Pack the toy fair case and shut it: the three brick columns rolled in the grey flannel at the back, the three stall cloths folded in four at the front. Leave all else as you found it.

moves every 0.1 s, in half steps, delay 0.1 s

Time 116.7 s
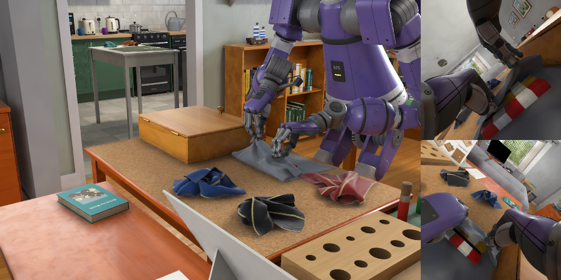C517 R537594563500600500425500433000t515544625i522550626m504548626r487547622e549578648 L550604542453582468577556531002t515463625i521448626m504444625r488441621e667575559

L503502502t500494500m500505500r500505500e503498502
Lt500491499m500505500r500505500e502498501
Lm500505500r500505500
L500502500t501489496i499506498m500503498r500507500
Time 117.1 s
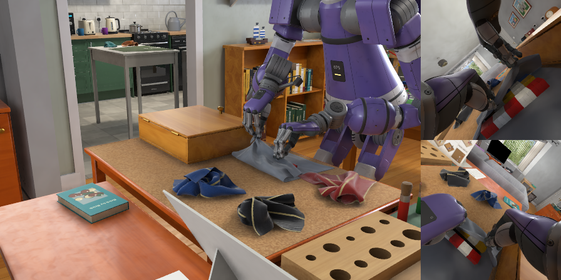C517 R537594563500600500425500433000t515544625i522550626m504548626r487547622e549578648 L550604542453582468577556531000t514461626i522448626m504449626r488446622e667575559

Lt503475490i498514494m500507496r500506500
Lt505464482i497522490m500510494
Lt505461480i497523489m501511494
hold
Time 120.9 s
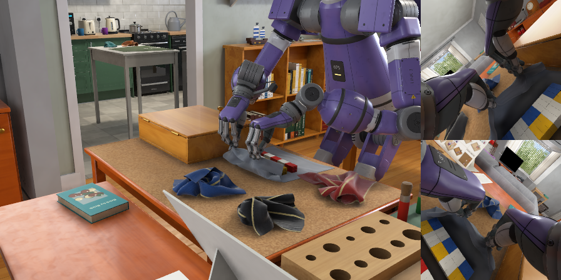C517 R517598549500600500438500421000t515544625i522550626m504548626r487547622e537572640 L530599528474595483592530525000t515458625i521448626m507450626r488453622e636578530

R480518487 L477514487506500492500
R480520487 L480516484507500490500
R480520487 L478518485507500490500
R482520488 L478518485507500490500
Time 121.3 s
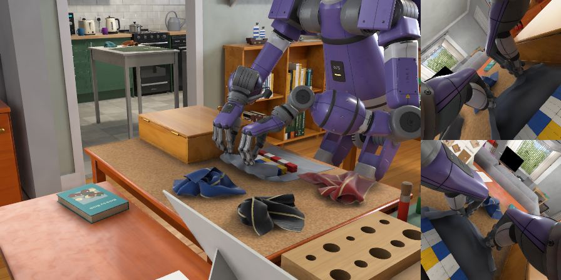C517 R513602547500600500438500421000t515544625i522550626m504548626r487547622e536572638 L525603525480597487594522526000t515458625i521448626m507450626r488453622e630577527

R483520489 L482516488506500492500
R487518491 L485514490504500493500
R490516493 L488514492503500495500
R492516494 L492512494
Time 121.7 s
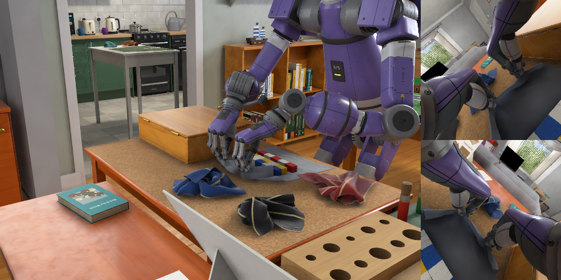C517 R510605544500600500438500421000t515544625i522550626m504548626r487547622e536572637 L522606523486599491595516527000t515458625i521448626m507450626r488453622e625576526

R493516496 L492512494501500498500
R493514496 L492512494501500498500
R495512497 L493510496502500497500
R497510498 L497506498
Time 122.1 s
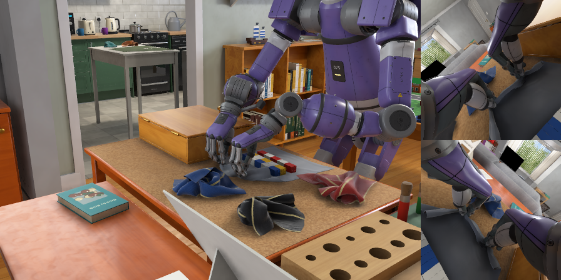C517 R508608543500600500438500421000t515544625i522550626m504548626r487547622e536572636 L520609522488599492595514527000t515458625i521448626m507450626r488453622e623576526

R498504499
L500502500
hold
hold
hold
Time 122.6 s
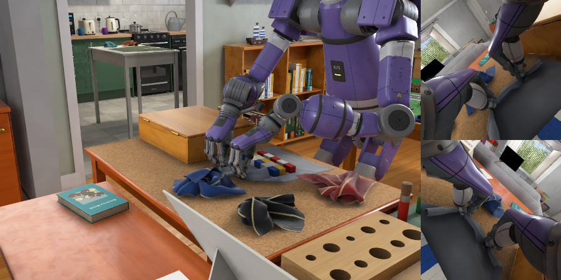C517 R508609543500600500438500421000t515544625i522550626m504548626r487547622e537572636 L520609522488599492595513527000t515458625i521448626m507450626r488453622e623576526

Rt504537481
Rt503525488i498488495m501496496r500505501 Lt504475487i498515493m498505495r499495501
Rt501501497i500503499m500510500r499514501 Lt501497496i499498498m498493498r499485501
Rt500484500i500514500m500515500r500517501 Lt501514500i500486500m499488499r500482500
Rt499480500i499514500m500514500r501512499 Lt502517500i501483500m499485500r501488500
Ri499512500m500513500r501509499 Lt501518501i501485500m499487501r501491499
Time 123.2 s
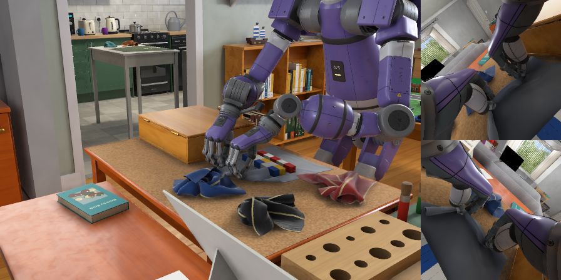C517 R508609543500600500438500421012t515534625i522561626m504561625r487563622e536572636 L520609522488599493595513527014t515467624i521437626m505439625r487437622e623576526

Rm500507500 Lt500508500i500495500m499494501
Rt500498500m500503500r500504500 Lt500501500
Li500502500
hold
hold
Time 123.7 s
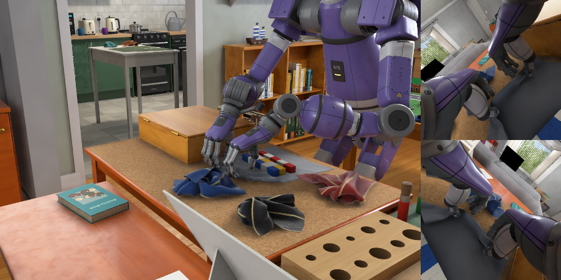C517 R508609543500600500438500421026t515526625i521567626m504567625r488568622e536572636 L520609522488599493595513527026t515474624i521433626m504432626r488432621e623576526

hold
R498496499 L499494497
R498490499 L499488497
R497482498 L501482496
R497478498 L502478494
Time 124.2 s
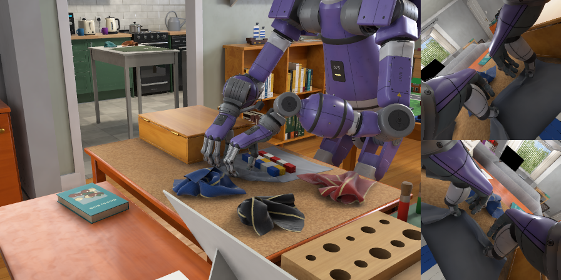C517 R507607543500600500438500421026t515526625i521567626m504567625r488568622e536572635 L520607522488599493595513527026t515474624i521433626m504432626r488432621e623575525

R501476498 L502476489
R506478499500502500500 L507476486501498498500
R512480501500506500500 L517478482502496497500
R516482501500508500500 L524480475503494495500
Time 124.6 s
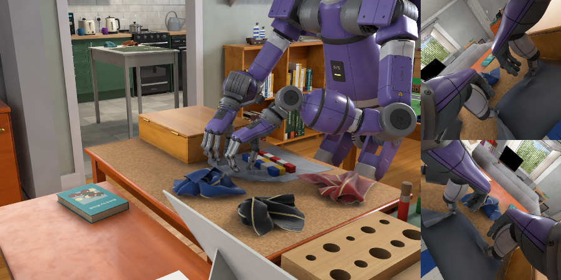C517 R508603543500600500437500422026t515526625i521567626m504567625r488568622e535571635 L522602519489599493595512529026t515474624i521433626m504432626r488432621e623574523

R522486503500510500500 L530480470504492493500
R527488503500510500500 L534482467506492492500
R528488505500510500500 L535482466506492494500
R527486503500510500500 L535482466504492493500
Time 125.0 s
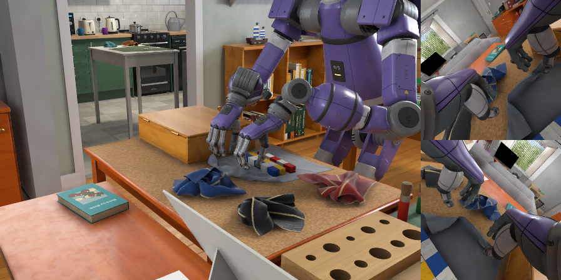C517 R513600544500600500432500427026t515526625i521567626m504567625r488568622e538573634 L529599513494600496594507534026t515474624i521433626m504432626r488432621e627572519

R527486503500510500500 L535480466504492493500
R527488503500510500500e509504494 L534482467506492492500
R521490505500508500500 L528486473504494493500
R515492503500506500500 L521490480503494495500
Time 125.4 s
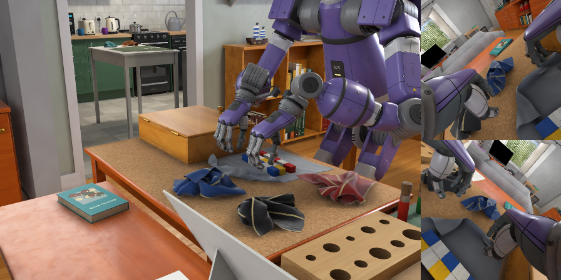C517 R518597544500600499427499432026t515526625i521567626m504567625r488568622e540574633 L536595506499600499592501539026t515474624i521433626m504432626r488432621e630570515

L509494489
hold
hold
hold
R504500501t500495500i500505500m500504500r500504500
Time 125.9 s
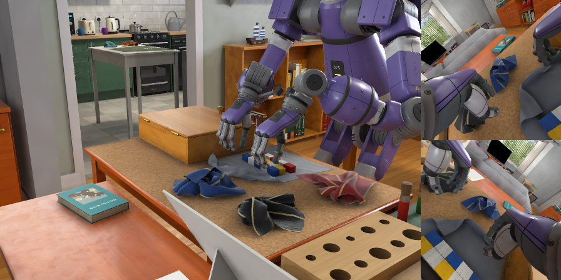C517 R519597544500600500426500433026t515526625i521567626m504567625r488568622e541574632 L537594505500600500591500541026t515474624i521433626m504432626r488432621e630570514

R509502501500502500500t500490500i500510500m500510500r500510500
R516504501t500485500i500515500m500515500r500513500
R518504502501504498500t500482500i500517500m500517500r500515500
R519502503t500482500i500518500m500518500r500517500
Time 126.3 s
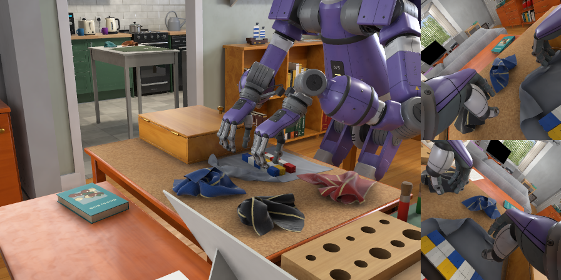C517 R522597545500600500425500434049t515515625i521579626m504579625r488579622e543575632 L537594505500600500591500541026t515474624i521433626m504432626r488432621e630570514

R518502502500504500500t500481500i500517500m500518500r500519500
R521504502t500482499i500517499m500518500r500518500
R521506502500504500500t500487498i500512498m500513500r500511500
R519504503r500508499
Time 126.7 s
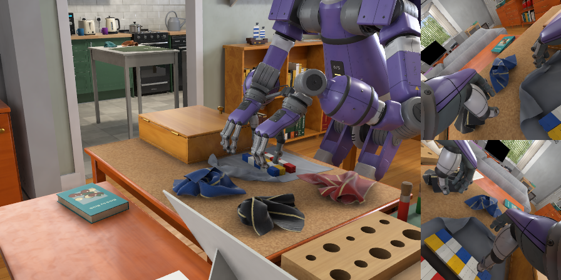C517 R526598545500600500424500435095t515492624i521602625m504602626r488601622e545576632 L537594505500600500591500541026t515474624i521433626m504432626r488432621e630570514

R519504503500504500500
R521504502i500501500
R521504502500504500500r500501500
R519504503
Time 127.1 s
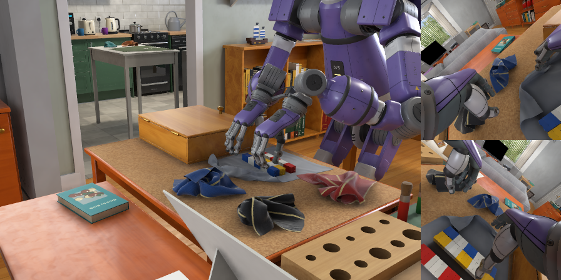C517 R530599546500600500422500437096t515488623i521606624m504606626r487607621e548578632 L537594505500600500591500541026t515474624i521433626m504432626r488432621e630570514

R519504503500504500500
R518504502
R521504502501502498500
R521504502503504499500
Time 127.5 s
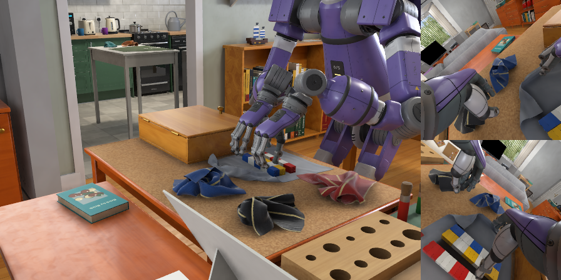C517 R534600546500600500421500439096t515488623i521606624m504606626r487607621e551579632 L537594505500600500591500541026t515474624i521433626m504432626r488432621e630570514

R521504502
R518504502500504500500
R518504502
R519504503500502500500
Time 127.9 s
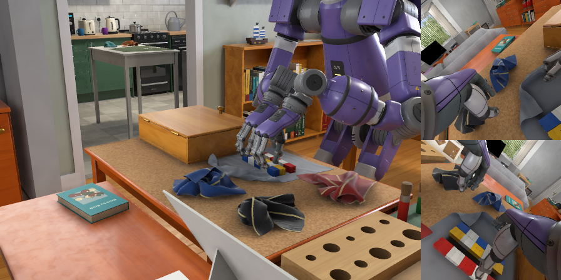C517 R538600547500600500419500442096t515488623i521606624m504606626r487607621e554580632 L537594505500600500591500541026t515474624i521433626m504432626r488432621e630570514

R519504503500504500500
R519504503e507502500
R521504502500502500500e506502499
R516502501500502500500
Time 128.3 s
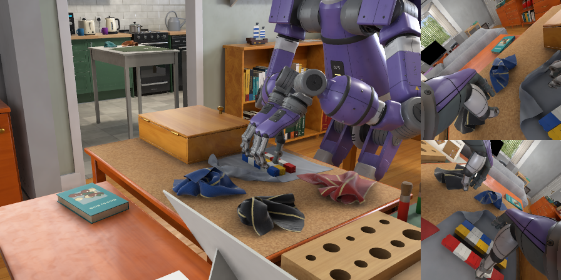C517 R542601547500600500418500443096t515488623i521606624m504606626r487607621e555580632 L537594505500600500591500541026t515474624i521433626m504432626r488432621e630570514

R512502501500502500500
hold
hold
hold
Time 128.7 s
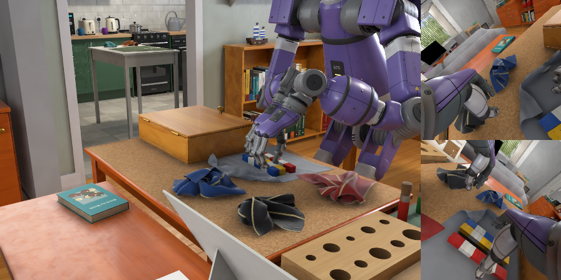C517 R544602548500600500417500444096t515488623i521606624m504606626r487607621e556581632 L537594505500600500591500541026t515474624i521433626m504432626r488432621e630570514

R500502500
R500508500
R500512500
R499512502
R499512502
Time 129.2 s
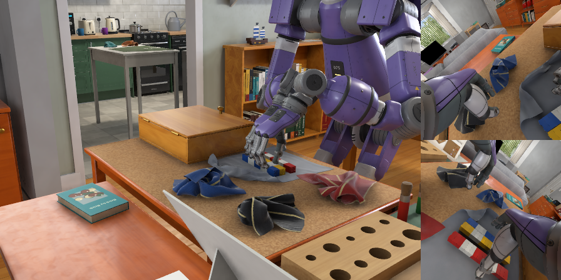C517 R544603548500600500417500444096t515488623i521606624m504606626r487607621e557581633 L537594505500600500591500541026t515474624i521433626m504432626r488432621e630570514

R500512500
R500512500
R500512500
R500512500
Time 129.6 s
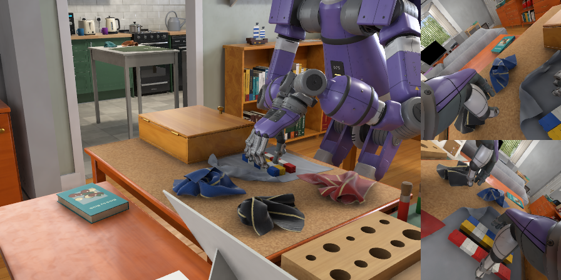C517 R544606548500600500417500444096t515488623i521606624m504606626r487607621e557581634 L537594505500600500591500541026t515474624i521433626m504432626r488432621e630570514

R500512500
R500512500
R500512500
R499510502
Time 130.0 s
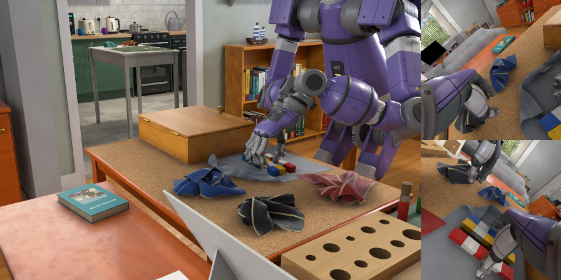C517 R544608548500600500417500444096t515488623i521606624m504606626r487607621e558581634 L537594505500600500591500541026t515474624i521433626m504432626r488432621e630570514

R499506502
hold
hold
Rt500503501i500498501m500498500r500497500
Rt500508501i500492501m500492499r500491500
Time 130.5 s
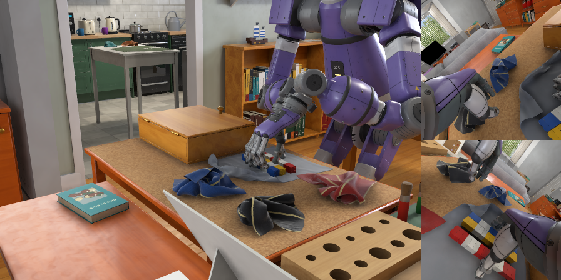C517 R543609548500600500417500444096t515488623i521605624m504606626r487606621e558581635 L537594505500600500591500541026t515474624i521433626m504432626r488432621e630570514

Rt500511501i500489501m500489499r500487500
Rt500512500i500487500m500489499r500488500
Rt500512500i500489500m500487500r500488500
Rt500512500i500489500m500487501r500488500
